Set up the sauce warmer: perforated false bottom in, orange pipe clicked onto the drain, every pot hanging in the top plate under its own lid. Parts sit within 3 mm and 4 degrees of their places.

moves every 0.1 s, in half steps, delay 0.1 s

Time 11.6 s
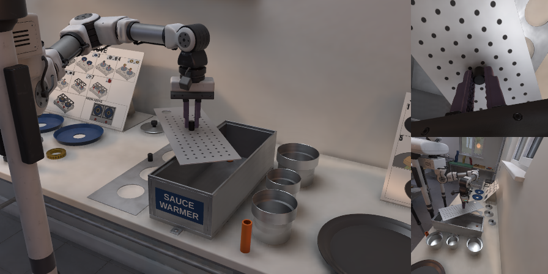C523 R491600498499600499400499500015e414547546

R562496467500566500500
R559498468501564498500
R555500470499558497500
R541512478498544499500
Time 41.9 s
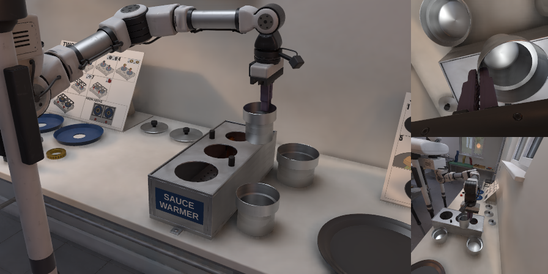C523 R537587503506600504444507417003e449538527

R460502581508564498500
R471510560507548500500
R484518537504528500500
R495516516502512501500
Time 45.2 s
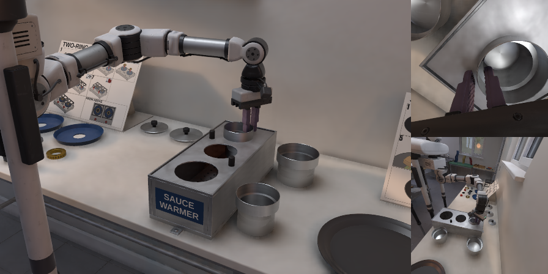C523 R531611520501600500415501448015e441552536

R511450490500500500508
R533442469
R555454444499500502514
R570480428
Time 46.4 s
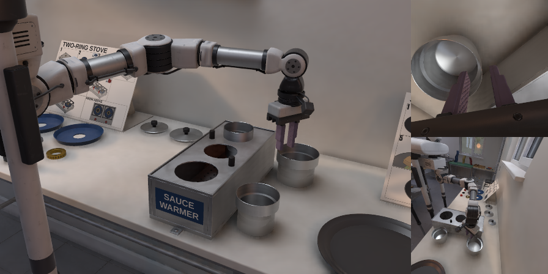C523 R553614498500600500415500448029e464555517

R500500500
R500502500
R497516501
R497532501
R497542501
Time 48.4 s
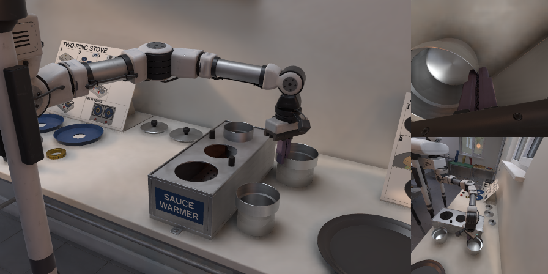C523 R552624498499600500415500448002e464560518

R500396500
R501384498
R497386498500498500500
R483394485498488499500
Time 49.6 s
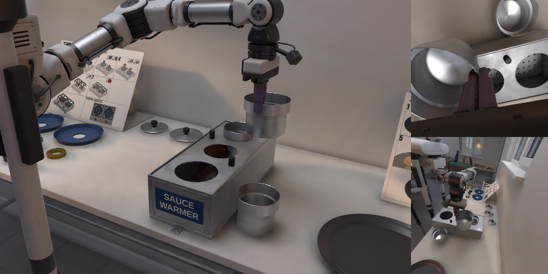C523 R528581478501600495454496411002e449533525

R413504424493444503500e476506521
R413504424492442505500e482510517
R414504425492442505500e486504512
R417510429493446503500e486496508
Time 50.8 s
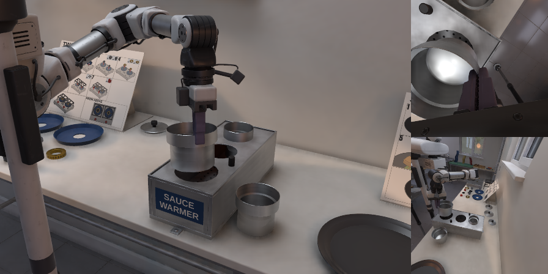C523 R495589449503599488528487405002e443539531

R517520506
R514522504
R506516501
R500508504
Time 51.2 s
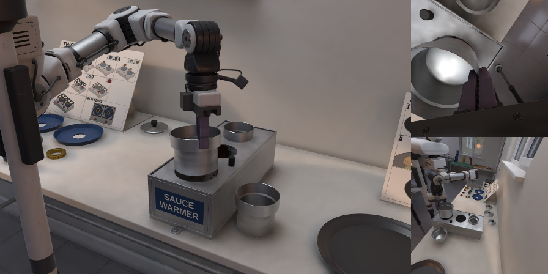C523 R497592449503599489528488405002e444540531

R498504508
R499508506503500502500
R501518498508500502500
R503538490514500504500
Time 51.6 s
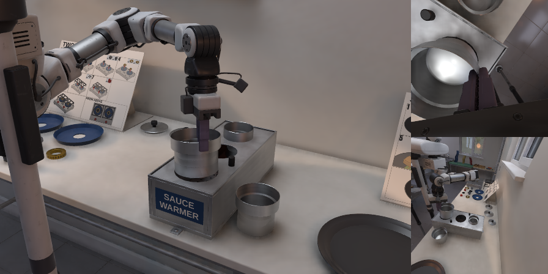C523 R497594451503599489528489405002e444541532

R503556488516500505500
R502560489514500504500
R501552494508500502500
R501538498504500500500
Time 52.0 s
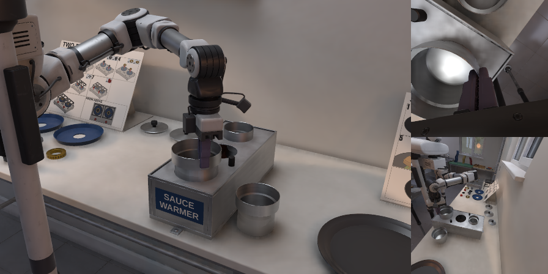C523 R498604448500600499528499404002e450540527

R500526500
R500516500
R500510500
hold
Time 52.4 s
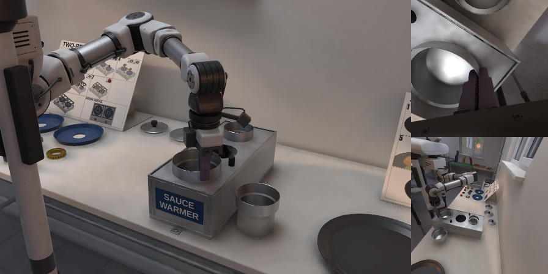C523 R498611448500600500528500404002e452543526

hold
R500498500
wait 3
R500500500500500500514
hold
hold
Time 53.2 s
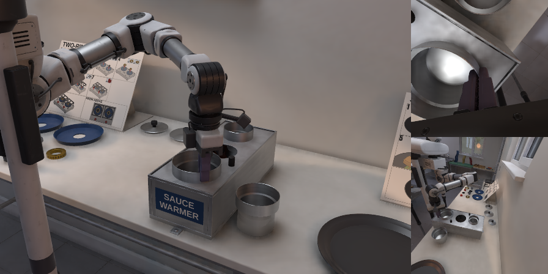C523 R498611448500600500528500404002e452543526

hold
hold
hold
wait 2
R502478501
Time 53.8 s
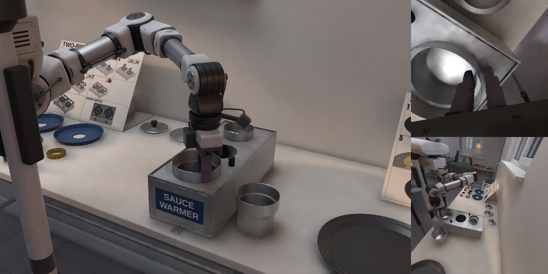C523 R498611448500600500528500404016e452543526

R509456501500496500505
R532446501500484500500
R557456502500472500510
R574474501500466500500
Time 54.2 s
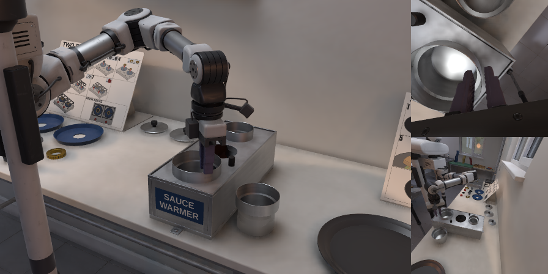C523 R500604448500600500533500405021e452539525

R577492500500462500504
R579506501500462500500
R578516503500462500500
R572536501501466498500
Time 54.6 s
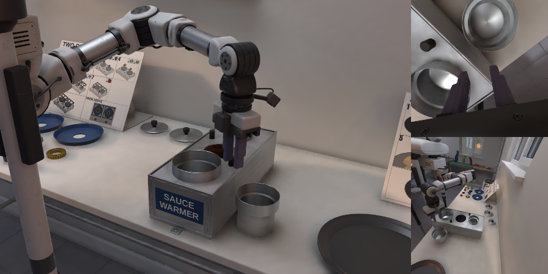C523 R516601448500600500556500417030e458538518

R563554501501470498500
R540558499501482498500
R519550500501492498500
R504530500
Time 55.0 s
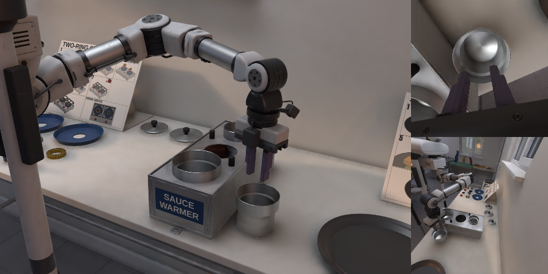C523 R529610449499600500572501430030e465543513

hold
R498500499500500500500
hold
R501500498
R511500490
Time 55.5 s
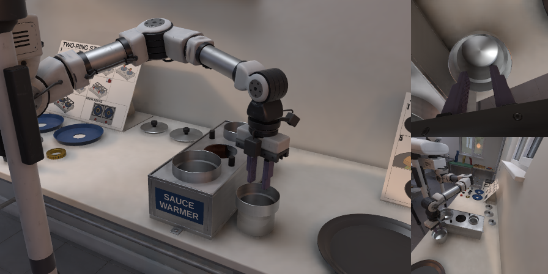C523 R529614449500600501572501431030e466545512

R522500478
R531500468
R535500465
R532498470
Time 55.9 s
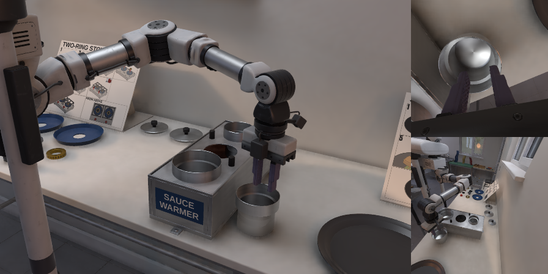C523 R533614445500600501572501431030e469545508

R525498478498500499500
R513500489
R505500496
hold
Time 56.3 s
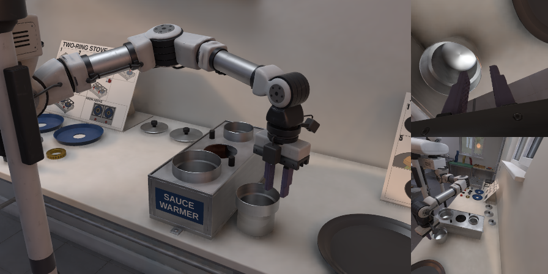C523 R538614440500600500572500431030e473547502

hold
R500516500
R500534500
R500546500
R500544500500498500484
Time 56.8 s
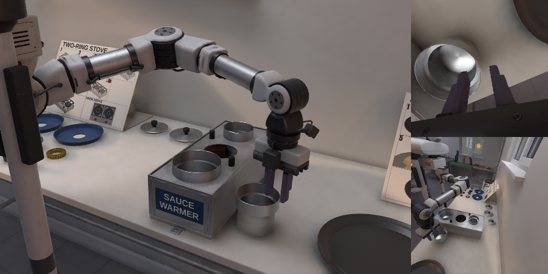C523 R538618440500600500572500431030e473548502

R500536500
R500526500500500500500
R500514500
hold
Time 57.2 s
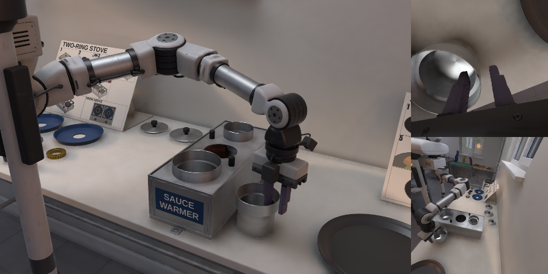C523 R538625440500600500573500431021e474552502

hold
R500500500500500500486
hold
hold
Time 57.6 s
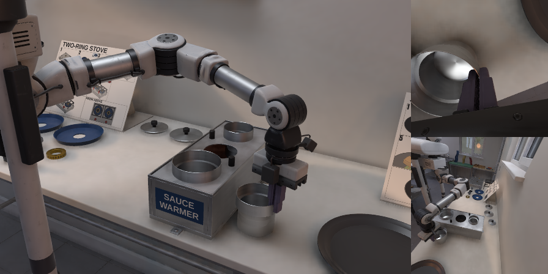C523 R538625440500600500573500431003e474552502

hold
hold
hold
R500474500
R500444500
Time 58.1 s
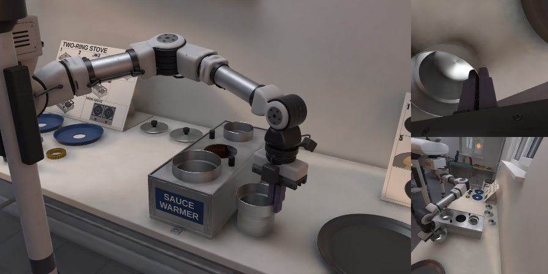C523 R538625440500600500573500431002e474552502

R500412500
R500396500
R500384500
R499384502
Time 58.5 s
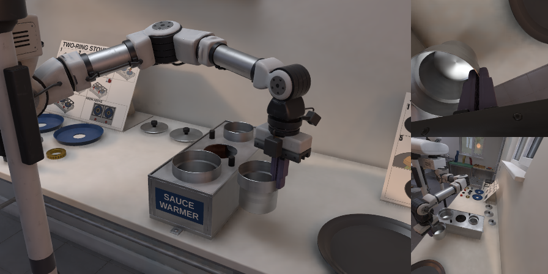C523 R538606440500600500572500431002e472545502

R495386509500500500500
R488394523
R473424552498500496500
R459460580496500495500e442486577
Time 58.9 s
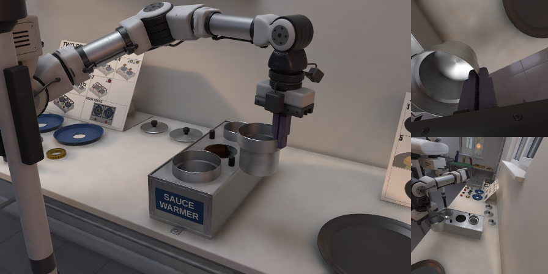C523 R537584443501600499572499431002e469534502

R449486600494500494500
R447496603493500496500
R448500602495500497500
R447502599495500497500
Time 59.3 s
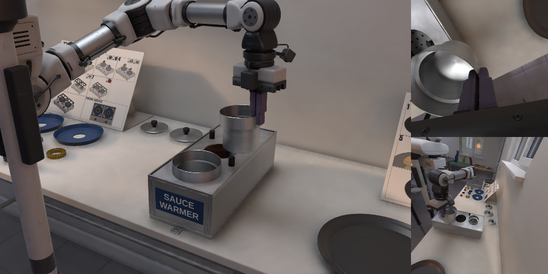C523 R526581463505600495572493431002e454532519

R450512594496500495500
R458524582496500495500
R472538553
R487542525
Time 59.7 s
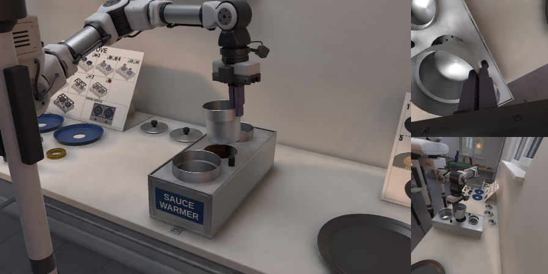C523 R517584481509599492572488432002e437535534

R497528505
hold
R500500500500500500500
hold
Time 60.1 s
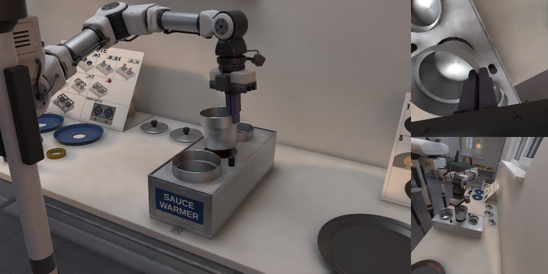C523 R516589483509599492572488432002e435538536

hold
R502508501
R502518501
R503520499
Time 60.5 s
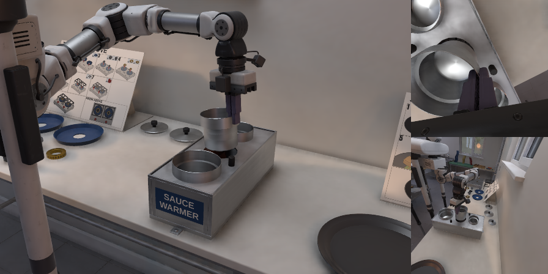C523 R516591483509599492572488432002e435538536

R502516501
R498510503
R494506506
R495508504502500501500
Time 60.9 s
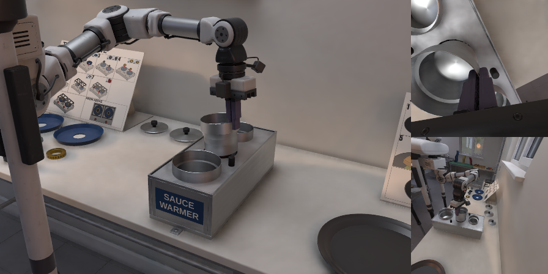C523 R516594483509599492572488432002e435540537

R501516498504500505500
R507536492510500511500
R510554492513500513500
R507558492510500511500
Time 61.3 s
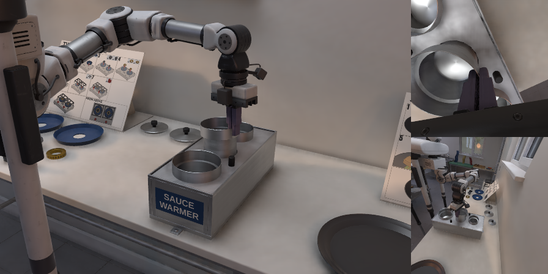C523 R517599483504600496572494431002e437540536

R505552496506500506500
R501538498
R500526500502500501500
R499516502
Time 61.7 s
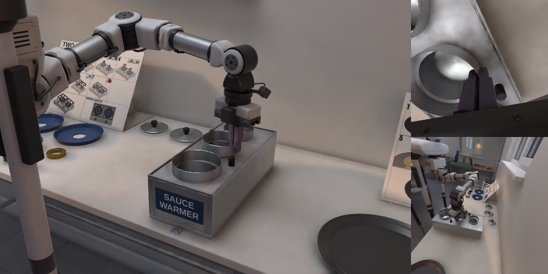C523 R518609482501600500572499431002e443543533

R500510500
hold
hold
R500502500500500500513
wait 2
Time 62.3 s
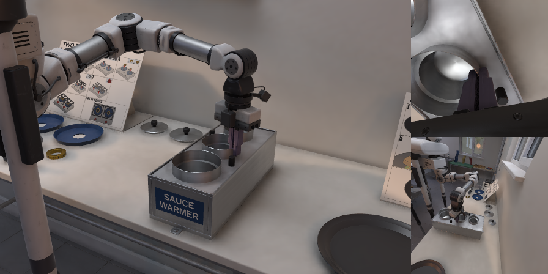C523 R518611482500600500572500431002e443544533

hold
hold
hold
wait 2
R500474504500502500500
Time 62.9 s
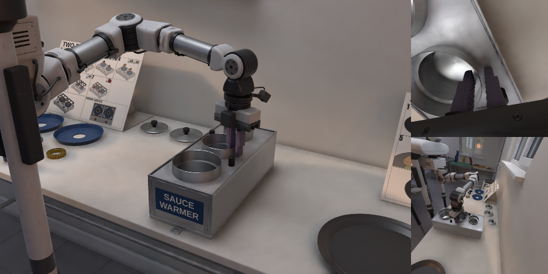C523 R518611482500600500572500431015e443544533

R496450514500506500508e485486505
R483444544500516500500
R472456574500528500515
R465476596500536500500
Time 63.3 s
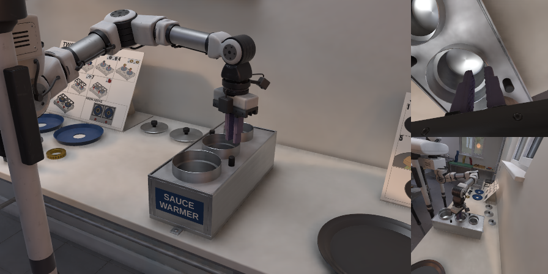C523 R516602488500600500567500426018e440542535

R461492603500540500513
R460500604500540500500
R460500604499540502508
R462502606501540503500
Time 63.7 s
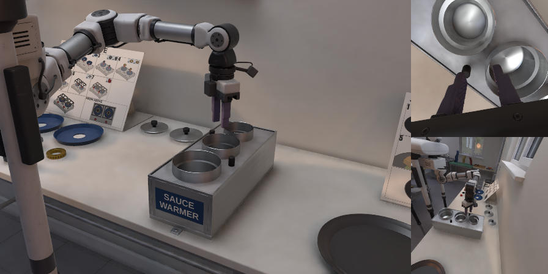C523 R508600509501600500544499410045e425543542

R463504604502540501503
R463514604500540500500
R461526603500540500500
R461538603500540500500
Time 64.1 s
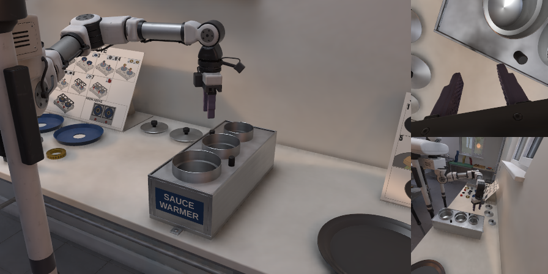C523 R500602530500600499516499401049e412547546

R463544599502540501500
R462548601502540501500
R463548599500540500500
R462548601500538500500
